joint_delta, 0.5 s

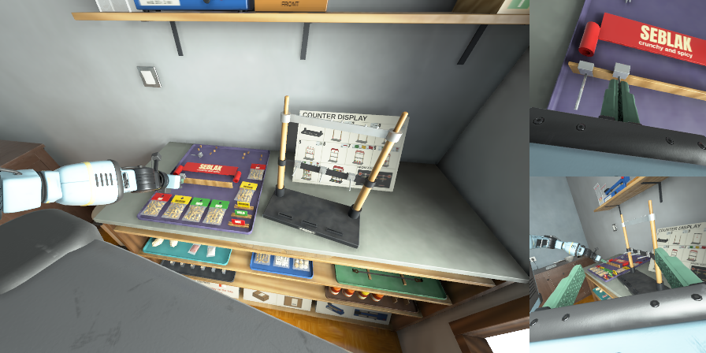R joints -4 46 29 109 146 -69 106, 362 -366 293, 40 90 18, 91 -40 -1, 101. L joints 84 76 -106 89 30 -24 -107, 523 565 43, 71 16 -69, 21 -98 -1, 3. Torso joints 503. Base. Head 21 42. Camera 111 30 585, 69 26 -67, 35 -94 0

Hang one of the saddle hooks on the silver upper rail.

R500500500499500500500500 L568564523664552379439497 B500500500
